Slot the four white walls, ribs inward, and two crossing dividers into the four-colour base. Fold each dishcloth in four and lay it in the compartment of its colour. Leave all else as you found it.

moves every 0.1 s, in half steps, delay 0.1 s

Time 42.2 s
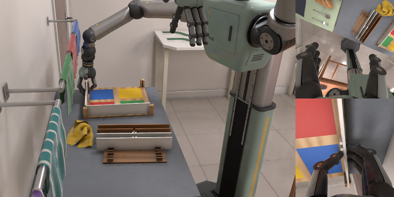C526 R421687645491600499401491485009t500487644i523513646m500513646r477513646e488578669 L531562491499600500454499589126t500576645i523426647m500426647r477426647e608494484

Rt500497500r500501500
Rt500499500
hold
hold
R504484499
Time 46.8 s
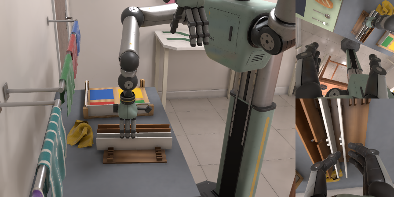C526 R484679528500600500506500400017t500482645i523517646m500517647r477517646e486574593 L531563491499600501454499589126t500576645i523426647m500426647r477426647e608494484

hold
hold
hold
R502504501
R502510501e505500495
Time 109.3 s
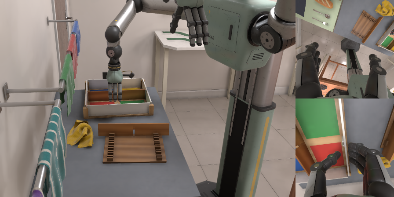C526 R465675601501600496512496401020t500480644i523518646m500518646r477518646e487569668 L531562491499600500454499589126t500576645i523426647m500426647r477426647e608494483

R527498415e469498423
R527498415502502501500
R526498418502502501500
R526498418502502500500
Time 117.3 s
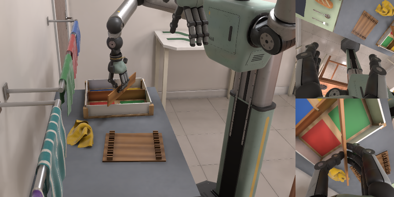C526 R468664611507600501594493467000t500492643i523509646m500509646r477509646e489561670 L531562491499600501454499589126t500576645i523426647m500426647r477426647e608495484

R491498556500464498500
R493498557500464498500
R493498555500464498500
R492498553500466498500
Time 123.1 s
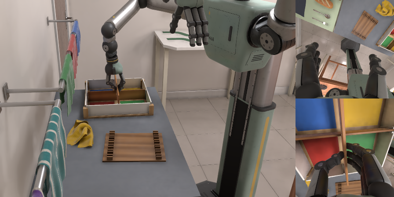C526 R464675633514599504598486517000t500491643i523509646m500509646r477508646e494566679 L531563491499600500454499589126t500576645i523426647m500426647r477426647e608495484

R502506500
R502506500
hold
R504498499
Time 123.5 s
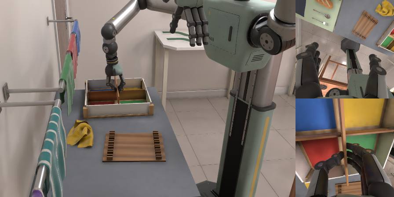C526 R464677633514599504598486517000t500491643i523509646m500509646r477508646e494568679 L531563491499600500454499589126t500576645i523426647m500426647r477426647e608495484

hold
Rt500522489m500481490
hold
R502500500
R502502500
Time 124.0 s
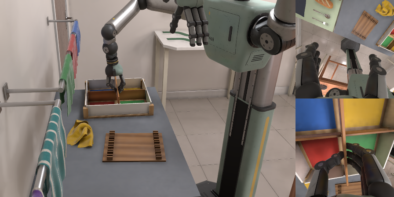C526 R464677633514599504598486517000t500491643i523509646m500508645r477508646e494568679 L531562491499600500454499589126t500576645i523426647m500426647r477426647e608495484

R504502499
R504502499
R504502499
R502502500
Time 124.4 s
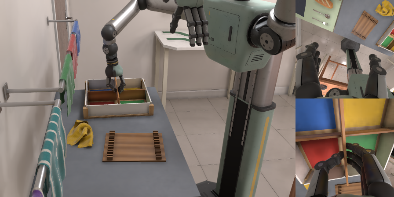C526 R464678633514599504598486517000t500491643i523509646m500508645r477508646e494568679 L531563491499600500454499589126t500576645i523426647m500426647r477426647e608495484

R502502500
R502502500
R502502500
R504504499
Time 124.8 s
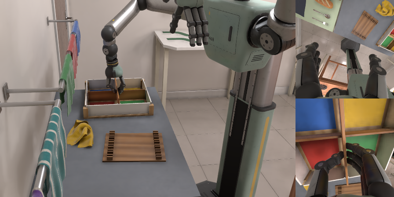C526 R464679633514599504598486517000t500491643i523509646m500508645r477508646e493568678 L531563491499600500454499589126t500576645i523426647m500426647r477426647e608495484

R504506499
R502508500
R502508500
R504508499
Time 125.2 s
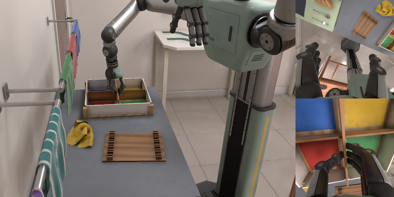C526 R464681633514599504598486517000t500491643i523509646m500508645r477508646e493569678 L531563491499600500454499589126t500576645i523426647m500426647r477426647e608495484

R504508499
R504508499
R502508500e497514497
R502508500e497514497
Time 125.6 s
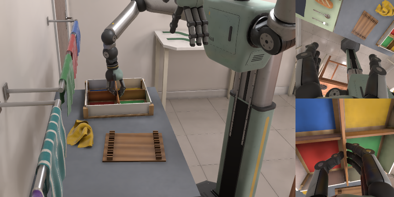C526 R464684633514599504598486517000t500491643i523508646m500508645r477508645e493570677 L531563491499600500454499589126t500576645i523426647m500426647r477426647e608495484

R504506501e497508497
R504504499e495506495
R502502500
R502502500
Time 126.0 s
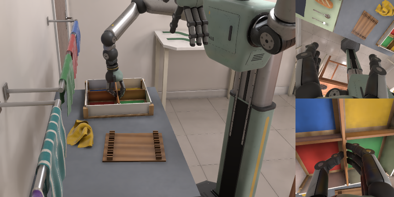C526 R464685633514599504598486517000t500491643i523508646m500508645r477508645e493572677 L531562491499600500454499589126t500576645i523426647m500426647r477426647e608494484

R504502499
R504502499
hold
R502500500
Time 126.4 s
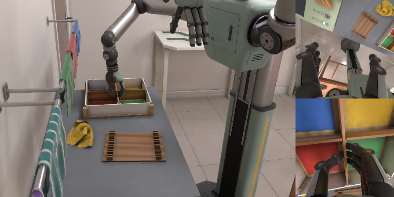C526 R464686633514599504598486517000t500491643i523508646m500508645r477508645e493573677 L531563491499600501454499589126t500576645i523426647m500426647r477426647e608494484

R502500500
R504502499
hold
hold
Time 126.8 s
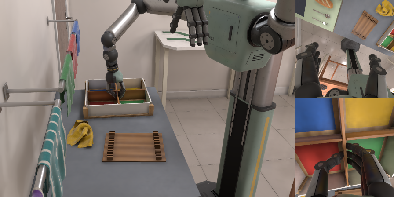C526 R464686633513599505598486517000t500491643i523508646m500508645r477508645e492573677 L531562491499600500454499589126t500576645i523426647m500426647r477426647e608494484

R502502500
hold
R502498500
hold
hold
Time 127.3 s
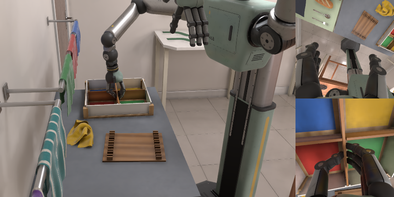C526 R464686633514599505598486517000t500491643i523508646m500508645r477508645e492573677 L531563491499600501454499589126t500576645i523426647m500426647r477426647e608494484

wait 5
Rt500521489i500484492m500482490r500484492
Rt500511496i500492497m500491496r500492497
Rt500499500i500500501m500500501r500500501
Ri500501500m500501500r500501500
hold
Rt500500499i500501499m500501499r500501499
Rt500499499i500501499m500501499r500501499
Rt500495500i500506500m500505500r500506500
Rt500489501i500509500m500509501r500509501
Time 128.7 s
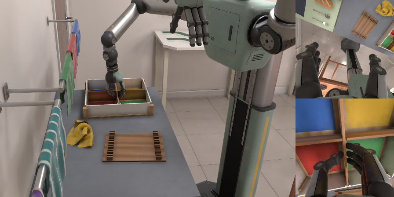C526 R464686633514599504598486517005t500488644i523511646m500511646r477510646e492573677 L531563491499600500454499589126t500576645i523426647m500426647r477426647e608494484

hold
Rt500494501
hold
hold
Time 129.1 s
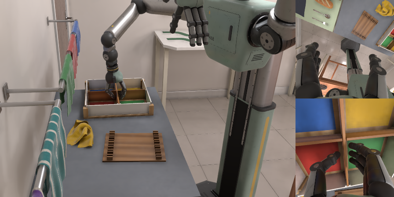C526 R464686633514599504598486517022t500479645i523519646m500519646r477519646e492573677 L531562491499600500454499589126t500576645i523426647m500426647r477426647e608494484

R502494500r500501500
R504488499
R504478499
R504470499
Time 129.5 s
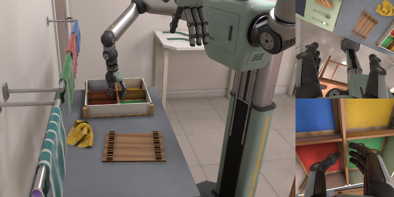C526 R464686633514599505598486517023t500479645i523520646m500519647r477519647e493572677 L531563491499600500454499589126t500576645i523426647m500426647r477426647e608494484

R504460499
R502450500
R502444500
R502444500
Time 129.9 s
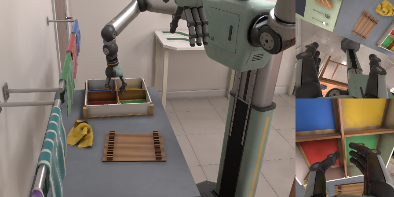C526 R464677633513599504598486517023t500479645i523520646m500519647r477520647e494570680 L531563491499600500454499589126t500576645i523426647m500426647r477426647e608494484

R504450499
R504458499
R502466500
R502474500
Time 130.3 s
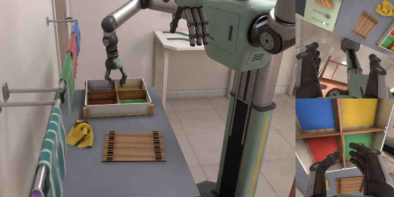C526 R464667633513599504598486517023t500479645i523520646m500519647r477520647e496567682 L531563491499600500454499589126t500576645i523426647m500426647r477426647e608494484

R502484500
hold
hold
hold
B502502495
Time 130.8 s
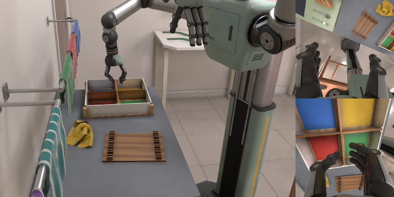C526 R464663633514599504598486517023t500479645i523520646m500519647r477520647e497566683 L531563491499600500454499589126t500576645i523426647m500426647r477426647e608494484

B507506482
B514512464
B519517450
B523521441
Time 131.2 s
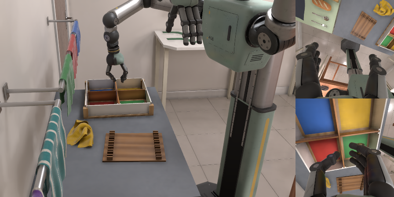C526 R466663638514599504598486511023t500479645i523520646m500519647r477520647e501566685 L525562493499600500459499591126t500576645i523426647m500426647r477426647e601494480

B525522438
B524520439
B520517448
B515513460
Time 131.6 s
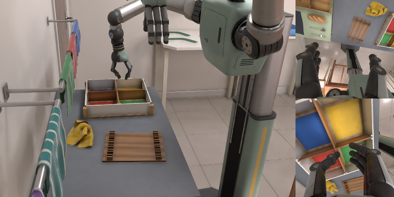C526 R471663648514599502599486495023t500479645i523520646m500519647r477520647e515566690 L505563495500600501475499597126t500576645i523426647m500426647r477426647e576494471

B508508476
hold
hold
hold
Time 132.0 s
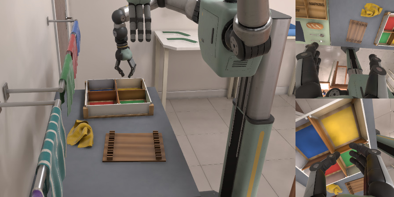C526 R476663655514599500598486485023t500479645i523520646m500519647r477520647e523566692 L494563500500600501485499599126t500576645i523426647m500426647r477426647e565494468

hold
hold
hold
hold
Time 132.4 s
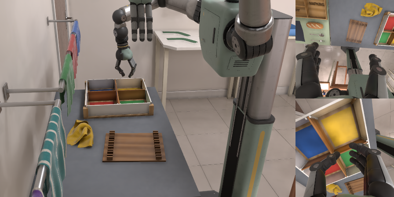C526 R476663655514599500598486485023t500479645i523520646m500519647r477520647e522566692 L494562500500600501485499599126t500576645i523426647m500426647r477426647e565494468

hold
R504496499500500500500
hold
R499496496500500502500t500497500i500503500m500504500r500503500 L500500500500498502500t500497500i500503500m500503500r500503500
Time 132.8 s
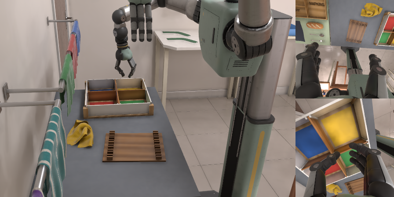C526 R476663655514599500598486485023t500479645i523520646m500519647r477520647e522566692 L494562500500600501485499599126t500576645i523426647m500426647r477426647e565494468

R495488489501498504500t500493500i500507500m500507500r500507500 L495504503503494503500t500493500i500507500m500507500r500507500
R491480481500498508500t500490500i500510500m500510500r500510500e500484500 L489506507505490505500t500490500i500509500m500509500r500509500
R488472476501498512500e500480498 L486508511506486509500t500489500i500510500m500510500r500510500
R485464471499496515500e499482496 L481512515509482510500t500490500i500510500m500510500r500510500
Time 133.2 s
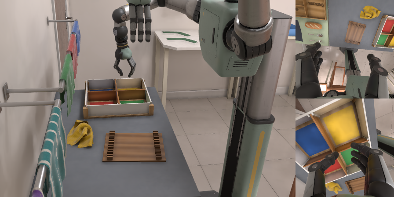C526 R474661653511599500598489486034t500474645i523525646m500525647r477526647e522565692 L493563501497600502480497598119t500569645i523433647m500433647r477433647e564495466

R483460465500496516500 L476514520509480512500t500492500i500511500m500511500r500511500
R479456462500496518500 L473514523510478516500t500494500i500511500m500511500r500511500
R476454460500496518500 L471516525512476516500t500495500i500511500m500511500r500511500
R476452460500494518500 L471516523512474516500t500494500i500511500m500511500r500511500
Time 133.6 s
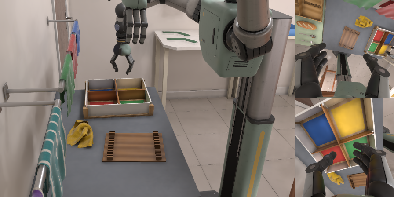C526 R470653646499600500599501489044t500469645i523530646m500530647r477530647e523561692 L486566505487599507466489593096t500559646i523446647m500446647r477446647e562500460

R476452458498494519500 L471516523512474516500t500493499i500511500m500511500r500511500
R476454458498496519500 L471516525512476516500t500491499i500511500m500511500r500511500e472528476
R476452460501496520500 L471516525512476516500t500491500i500512500m500512500r500512500e468530479
R476454460501494520500 L473514523512476516500t500490500i500511500m500511500r500511500e474522486
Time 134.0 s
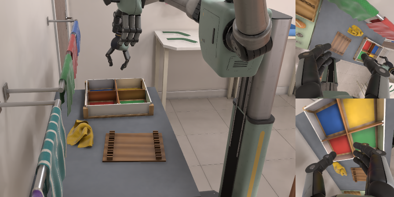C526 R464645638486599499599513492044t500468645i523530646m500530647r477530647e522558691 L480570510476596512452478585078t500553645i523457647m500457647r477457647e557505455

R476454460498494519500 L473516525512476516500t500490500i500505500m500505500r500505500
R478456460500496518500 L473516525512476516500t500490500i500504500m500504500r500504500
R478454460501496520500 L471516525512474516500t500490500
R476454460499494521500 L469514526512474516500t500494500i500501500m500501500r500501500
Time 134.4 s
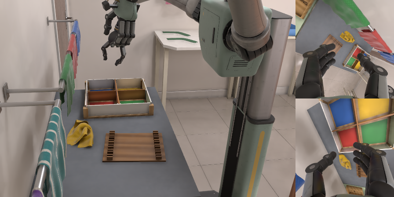C526 R458635630472596498596528496044t500468645i523530646m500530647r477530647e520554689 L472573516463592514441465573058t500543645i523468647m500468647r477468647e552509453

R475454463498494519500 L471516525510476516500t500493499i500505499m500505499r500505499
R477456462500496518500 L473516525510476516500t500499500i500501500m500501500r500501500
R479456462500496518500e485476479 L473516525510476514500t500497500
R478454458500494518500e489464478 L471516525512476516500t500497500i500499500m500499500r500499500
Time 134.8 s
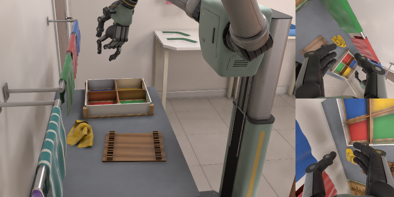C526 R451624620457590497590543500044t500468645i523530646m500530647r477530647e517551686 L464577523449585512432451555046t500535645i523471647m500471647r477471647e547510455

R476452458499494521500e491464480 L472516527512476516500
R476454460499496521500 L471516525512476516500
R477456462501496520500 L471516525510474516500
R477456462500494518500 L471514525510474516500
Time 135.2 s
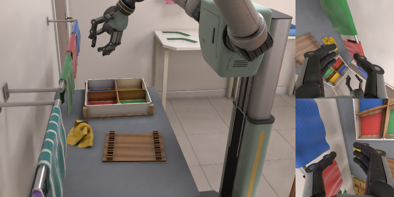C526 R445614611444583494583556503044t500468645i523530646m500530647r477530647e515544681 L456581528437578509430439537044t500532645i523470647m500470647r477470647e540511461

R476454460500494518500 L470514528512476516500e468498549
R476454460499496521500 L472516527512476516500e467500553
R476454460499496521500 L471516525510476516500
R476454460501494520500 L469516526510474516500
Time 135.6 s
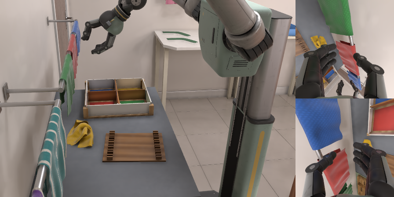C526 R439604603433574492573568505044t500468645i523530646m500530647r477530647e512540677 L449584534428570502432429518044t500532645i523470647m500470647r477470647e533511471

R476456460501494520500 L471516525510474516500
R479458462500496518500 L473514525511478514500
R482464467499496515500 L476512522509480512500
R487470472499496513500 L483508514507484511500
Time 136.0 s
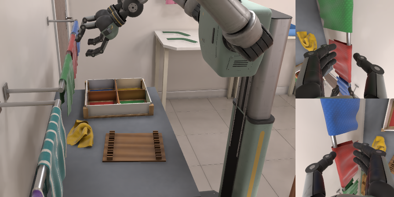C526 R434596595424564489564577508044t500468645i523530646m500530647r477530647e509537672 L442588539422562493437422502044t500532645i523470647m500470647r477470647e526513484

R491478481500498510500 L490506511504490507500
R497484488499500506500e498492490 L495502505503494503500
hold
R503496495 L501498498500498502500
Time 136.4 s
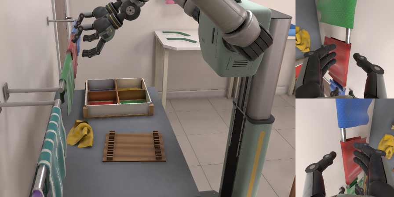C526 R430590591419558488557581509044t500468645i523530646m500530647r477530647e508535669 L438590543419558488443418492044t500532645i523470647m500470647r477470647e522515492

hold
L504500499
hold
L501498498
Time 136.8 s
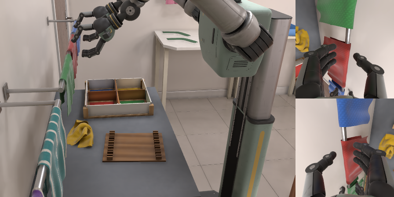C526 R430590590419557487557582509044t500468645i523530646m500530647r477530647e508535669 L438590543419557487444418491044t500532645i523470647m500470647r477470647e522515493

R500500498501500498500 L497498497501500496500
R497500497501498496500 L495500497503500493500
R495502495501498494500 L493500497503500493500
R495502497502500491500 L491500496500502492500
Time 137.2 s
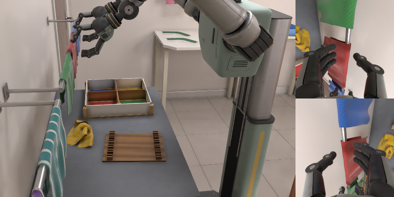C526 R430590590420559487558581509044t500468645i523530646m500530647r477530647e508535669 L437590543420559487442419490044t500532645i523470647m500470647r477470647e522516492

R495500497502500491500 L491500496500500492500
R495500497502500491500 L491500496502500491500
R493502497502500491500 L493500497502500491500
R493502496502500491500 L491498498500500492500
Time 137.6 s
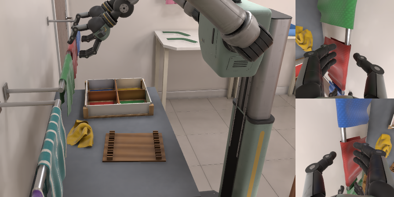C526 R428591590424564488563577510044t500468645i523530646m500530647r477530647e507535667 L434591542424564488437423490044t500532645i523470647m500470647r477470647e521517491

R495502495501500494500 L491500498501500494500
R495502497501500494500 L493502497503500493500
R495502497501500494500 L493502497503500493500
R495502497501500494500 L493500497501500494500
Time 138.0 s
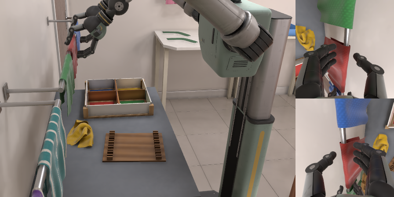C526 R426592590428569489568573511044t500468645i523530646m500530647r477530647e506534665 L432591542429569489432428489044t500532645i523470647m500470647r477470647e520518491

R495504497501500494500 L493502497501500494500
R495504497501500496500 L493504497
R495504495501500498500 L493504496501500498500
R493504496501500498500 L495506495501500498500
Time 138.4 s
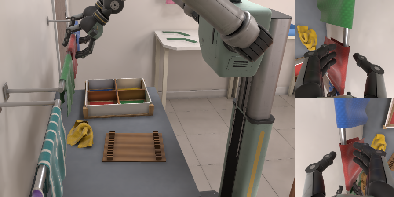C526 R424593589431572489571570511044t500468645i523530646m500530647r477530647e505534663 L430592542432572489429431489044t500532645i523470647m500470647r477470647e519519492

R495506497 L495506495500500498500
R495506497500500498500 L495506497500500498500e496504509
R496504499500500498500 L496506499501500498500
R498504499501500498500 L498504499
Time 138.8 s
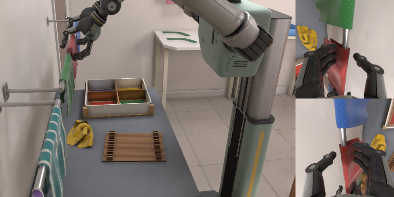C526 R422595589432573489572568512044t500468645i523530646m500530647r477530647e503535662 L428594542433573489428432489044t500532645i523470647m500470647r477470647e518520493

R499504496 L499502496500500498500
hold
hold
hold
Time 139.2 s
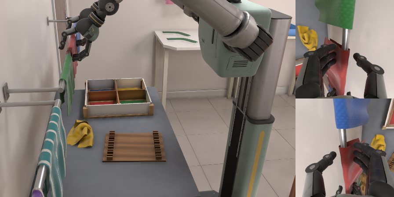C526 R421596589434574490573567512044t500468645i523530646m500530647r477530647e503535661 L427595541434575489426433488044t500532645i523470647m500470647r477470647e518521493

L504498499
R502498500
hold
L505498497
hold
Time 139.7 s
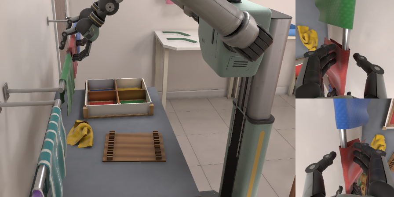C526 R421596589434574490573567512044t500468645i523530646m500530647r477530647e503535661 L427595542434574489426433488044t500532645i523470647m500470647r477470647e518521493

hold
hold
Rt500503500i500497500m500497500r500497500 Lt500497500i500503500m500503500r500503500
Rt500505500i500495500m500495500r500495500 Lt500495500i500505500m500505500r500505500
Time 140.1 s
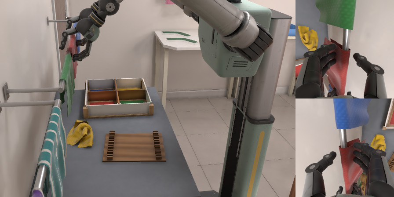C526 R421596589434574490573567512044t500468645i523530646m500530647r477530647e503535661 L427595541434574489426433488044t500532645i523470647m500470647r477470647e518521493

Rm500495500r500495500 Lt500495500
Rt500505500i500495500m500495500r500495500 Lt500495500i500505500m500505500r500505500
Rt500505500i500496500m500495500r500495500 Lt500495500i500505500m500505500r500505500
Rt500505500i500496500m500495500r500495500 Lt500495500i500505500m500505500r500505500
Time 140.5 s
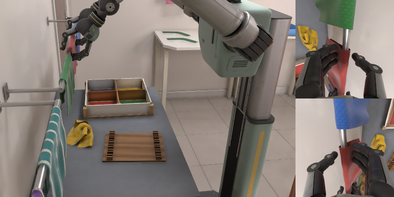C526 R421596589434574490573567512034t500473645i523525646m500525647r477525647e503535661 L427595541434575489426433488034t500527645i523475647m500475647r477475647e518521493

Rt500505500i500496500m500495500r500495500 Lt500495500i500505500m500505500r500505500
Rt500505500i500496500m500495500r500495500 Lt500495500i500505500m500505500r500505500
Rt500505500i500496500m500495500r500495500 Lt500495500i500505500m500505500r500505500
Rt500505500i500496500m500495500r500495500 Lt500495500i500505500m500505500r500505500
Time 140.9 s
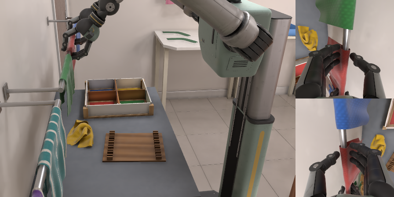C526 R421596589434574490573567512023t500478645i523521646m500519647r477519647e503535661 L427595541434575489426433488023t500522645i523481647m500481647r477481647e518521493

Rt500505500i500496500m500495500r500495500 Lt500495500i500505500m500505500r500505500
Rt500505500i500496500m500494500r500495500 Lt500495500i500505500m500505500r500505500
Rt500505500i500496501r500494500 Lt500495500i500505500m500505500r500505500
Rt500501499i500495500m500493499r500493499 Lt500494500i500506500m500506500r500506500
